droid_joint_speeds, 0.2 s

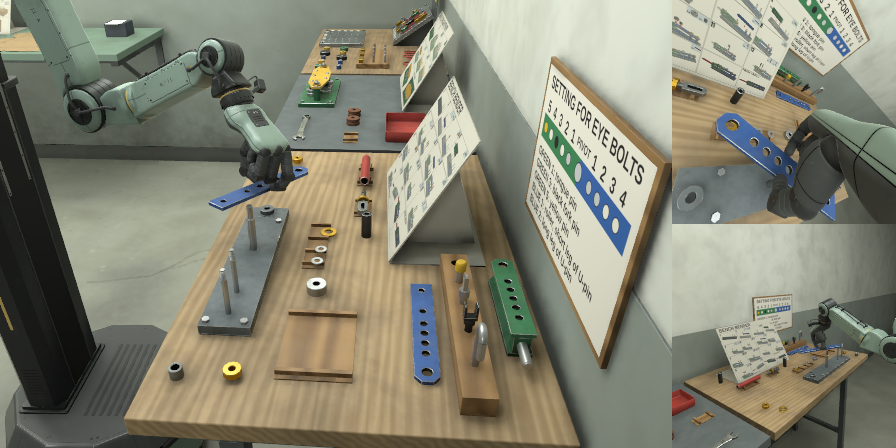R joints 16 10 107 -20 -88 16, 568 -199 136, -14 -9 -99, 78 -63 -5, 20, tips 22 28 130, 23 81 131, 8 54 76, -14 52 67. Torso joints 791. Base. Camera 741 -1181 626, -3 86 -50, 100 2 -1

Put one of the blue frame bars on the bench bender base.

[0.56, 0.04, -0.01, 0.67, 0.20, -1.11, 0.96, 0.000, 0.000, 0.000, 0.000, 0.000, 0.000, 0.000, 0.000, 0.000, 0.000, 0.000, 0.000, 0.000, 0.000, 0.000, 0.00]
